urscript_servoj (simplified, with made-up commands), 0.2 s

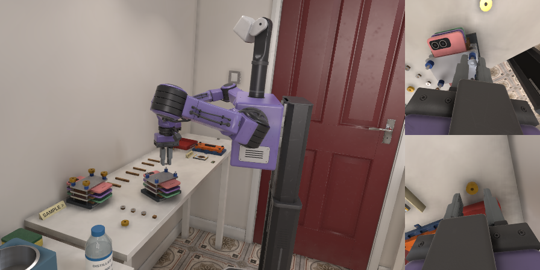R joints 115 73 48 96 -60 -86 -17, 486 -438 54, 0 0 -100, 88 -48 0, 40. L joints 113 31 67 118 -52 -85 46, 397 60 118, 0 0 -100, -86 -52 0, 17. Torso joints 738. Base. Camera 123 1192 566, 11 -96 -27, -99 -13 6
right: servoj([2.0148, 1.2764, 0.8455, 1.6795, -1.0434, -1.4955, -0.2897])
right: rq_move(148)
left: servoj([1.9720, 0.5367, 1.1654, 2.0509, -0.9130, -1.4841, 0.8075])
left: rq_move(208)
set_torso([0.738])
set_base([0.000, 0.000, 0.0000])

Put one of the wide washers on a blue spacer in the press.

right: servoj([2.0142, 1.2764, 0.8455, 1.6785, -1.0431, -1.4950, -0.2908])
left: servoj([1.9555, 0.5351, 1.1489, 2.0568, -0.9469, -1.4614, 0.8080])
left: rq_move(218)
set_base([0.000, 0.000, 0.0002])
